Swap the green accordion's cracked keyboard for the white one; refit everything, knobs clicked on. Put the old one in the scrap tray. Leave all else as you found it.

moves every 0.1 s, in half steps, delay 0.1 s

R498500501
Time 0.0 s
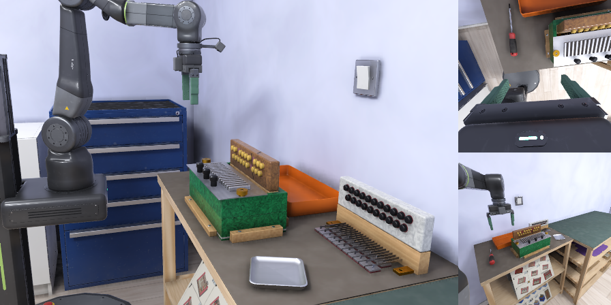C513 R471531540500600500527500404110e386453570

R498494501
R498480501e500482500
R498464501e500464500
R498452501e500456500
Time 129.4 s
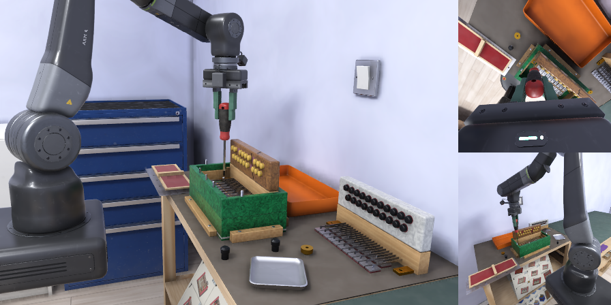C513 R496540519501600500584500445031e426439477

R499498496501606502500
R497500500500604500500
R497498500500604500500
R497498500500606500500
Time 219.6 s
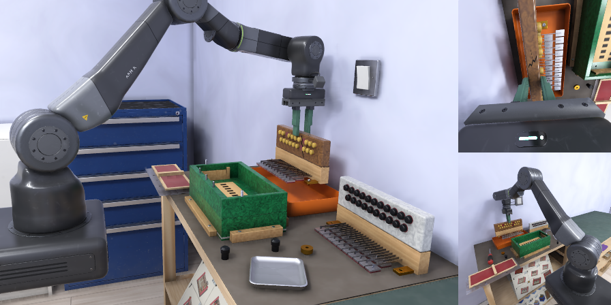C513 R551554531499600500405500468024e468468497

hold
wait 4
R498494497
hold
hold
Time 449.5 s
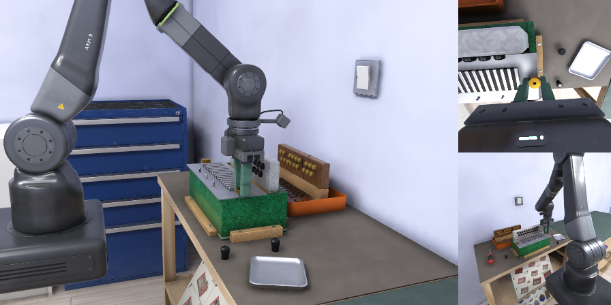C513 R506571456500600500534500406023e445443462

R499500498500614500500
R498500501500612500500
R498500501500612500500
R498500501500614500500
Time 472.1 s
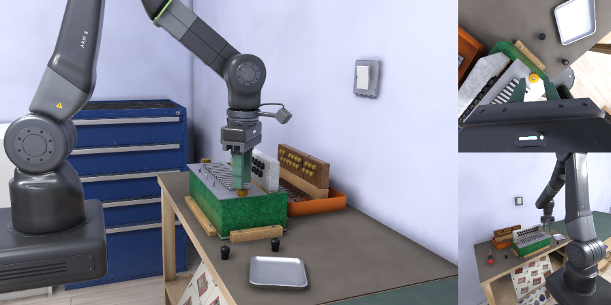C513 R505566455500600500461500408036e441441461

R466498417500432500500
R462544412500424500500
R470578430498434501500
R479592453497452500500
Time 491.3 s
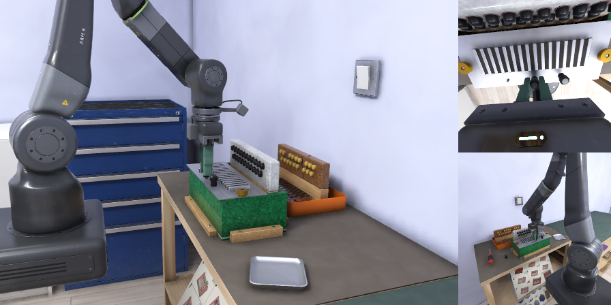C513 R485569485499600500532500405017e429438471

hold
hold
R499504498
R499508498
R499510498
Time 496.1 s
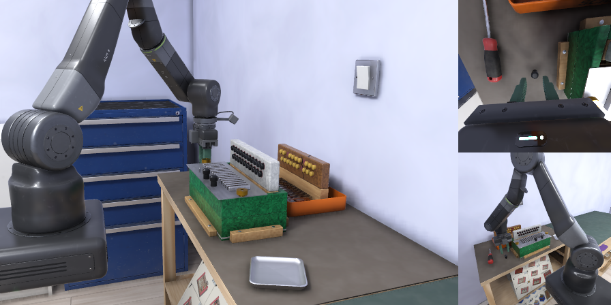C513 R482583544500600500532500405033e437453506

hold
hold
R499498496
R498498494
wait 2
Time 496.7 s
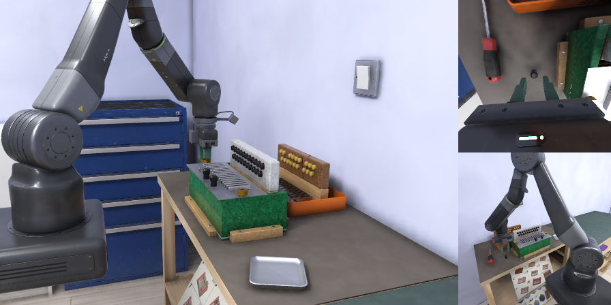C513 R482583543500600500532500405033e437453506

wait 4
R499512498
R499528498
R500536500
R500536500
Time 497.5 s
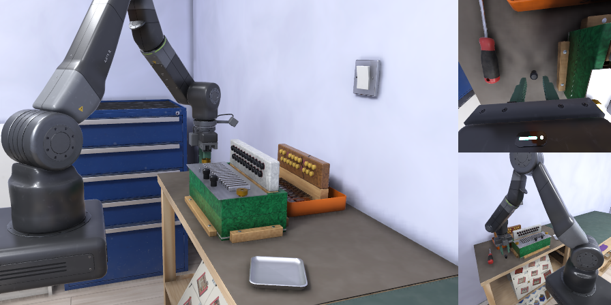C513 R482585543500600500531500405033e438455507

R499532498
R498526497
R499514498
hold
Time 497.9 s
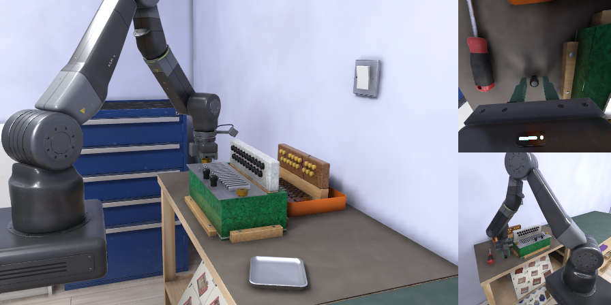C513 R482594544500600500531500405033e441459512

hold
R499498498502500499467
hold
hold
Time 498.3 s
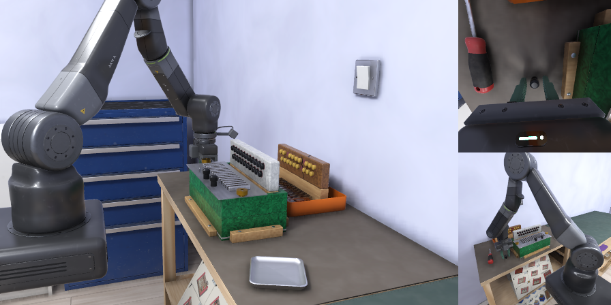C513 R482594544500600500531500405033e441459512

hold
hold
hold
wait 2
R499476496
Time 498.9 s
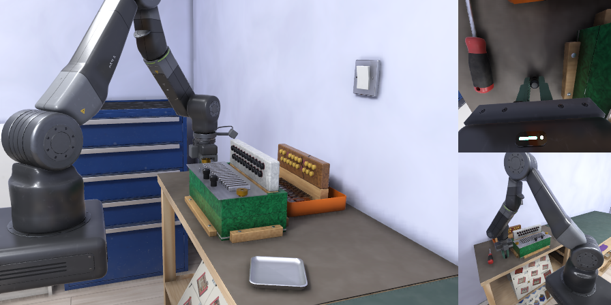C513 R482594544500600500532500405017e441459512

R498450494
R497430482
R498416470
R498400460
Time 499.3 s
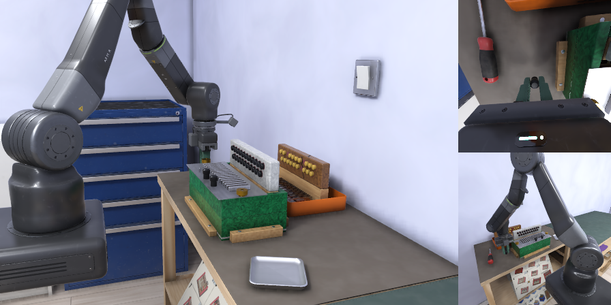C513 R482583541500600500532500405017e437453506

R497390451
R496394435
R495408420
R496444400
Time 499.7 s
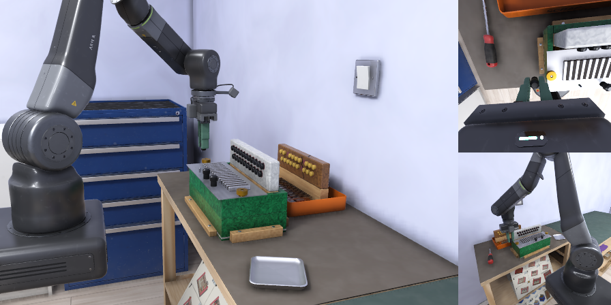C513 R481560529500600501532501405017e427442488

R495484386
R495514389
R495532403
R497540433497500500500
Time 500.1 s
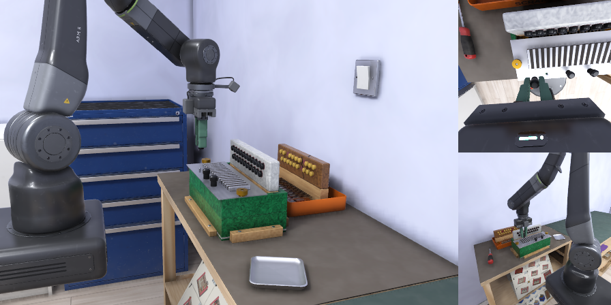C513 R481558506500600501532501405017e421437473

R497538465
R499524488
R499508496
hold
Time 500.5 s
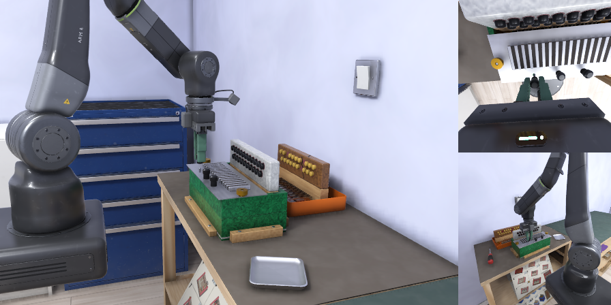C513 R481564500500600500531500405017e424438473

hold
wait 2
R501500502
hold
hold
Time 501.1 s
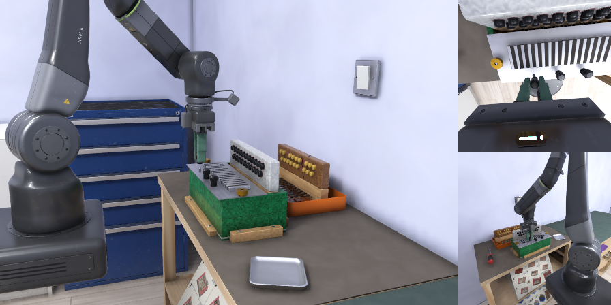C513 R481564499500600500531500405017e424438473

hold
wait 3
R497502500
R497506500
R500508500
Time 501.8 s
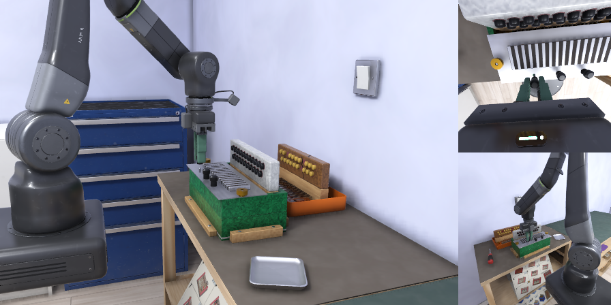C513 R480565500500600500531500405017e424438473

R500508500
R499508498
R497508500
R500508500
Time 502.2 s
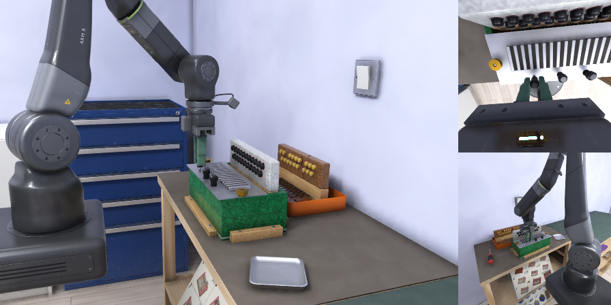C513 R480567500500600500531500405017e425438474

R500508500
R499508498
R499508498
R499506498
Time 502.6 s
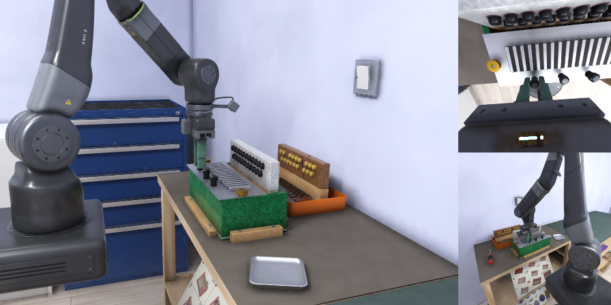C513 R480569500500600500531500405017e427439475

R499504498
hold
hold
hold
R500502500
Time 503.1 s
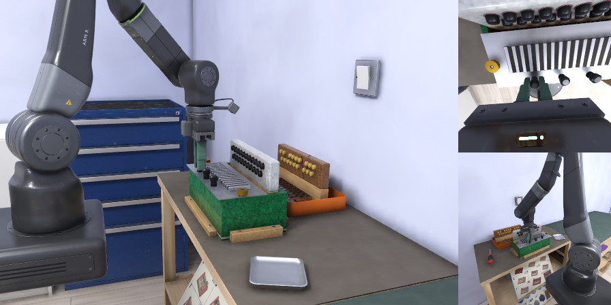C513 R480570500500600500531500405017e427439476

R500508500
R499510498
R499514498
hold
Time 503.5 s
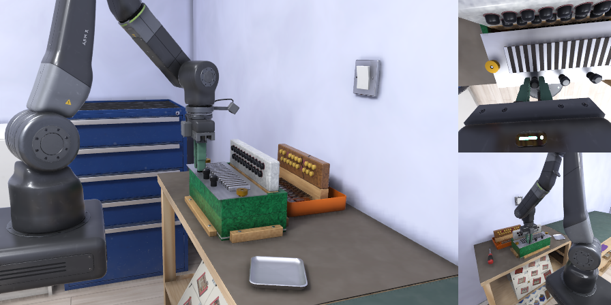C513 R480570500500600500532500405017e428439476

hold
R500508500
R500504500
R500500500
R500496500
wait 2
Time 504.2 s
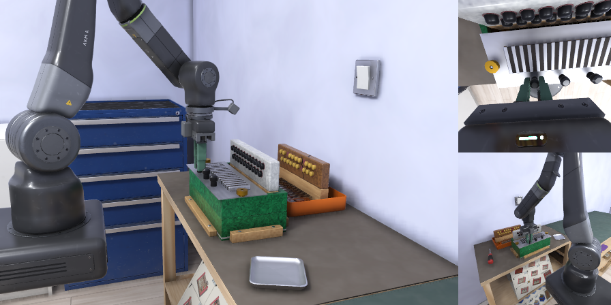C513 R480570500500600500531500405017e428439476

R499500498
hold
hold
hold
R499500498500500500516
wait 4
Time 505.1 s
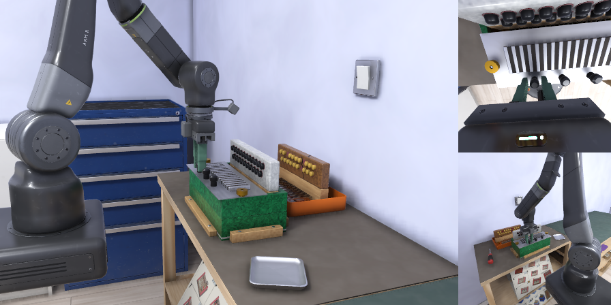C513 R480570500500600500531500405027e428439476

hold
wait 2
R497472500
R494444499500500500522
R478424493
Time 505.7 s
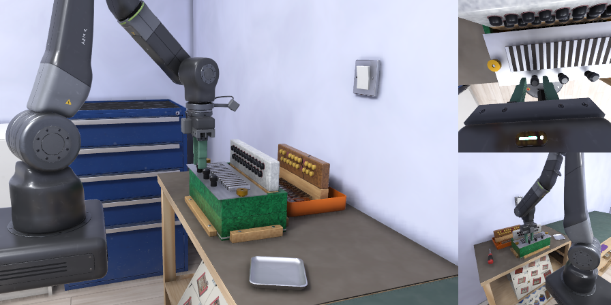C513 R480568500500600500531500405033e426438475

R462414488
R450410484
R447412484
R458430486
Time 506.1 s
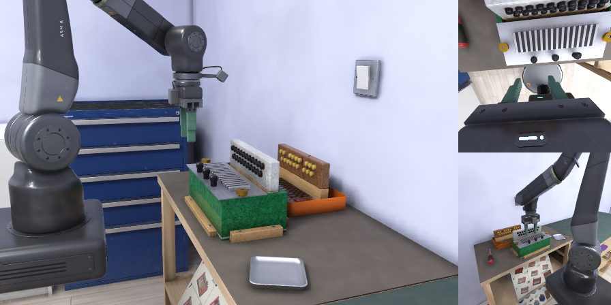C513 R472547497500600500531500405055e410434461

R470454489
R487478495
hold
R500500500
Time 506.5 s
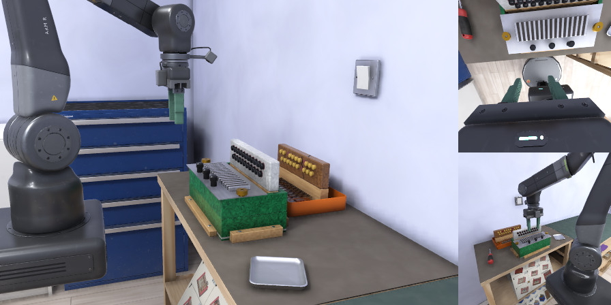C513 R466539495500600500531500405055e399434452

R500500500
hold
hold
hold
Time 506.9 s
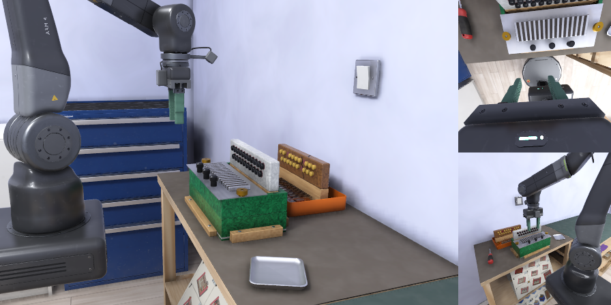C513 R466539495500600500531500405055e399434452

hold
hold
hold
hold
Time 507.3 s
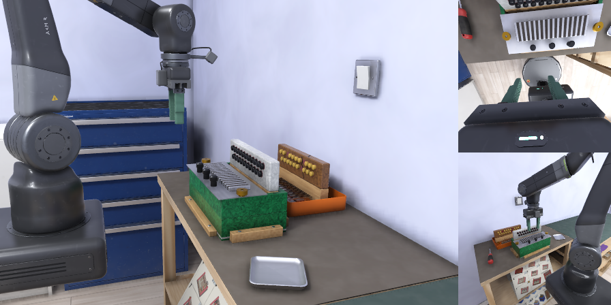C513 R466539495500600500531500405055e399434452

done
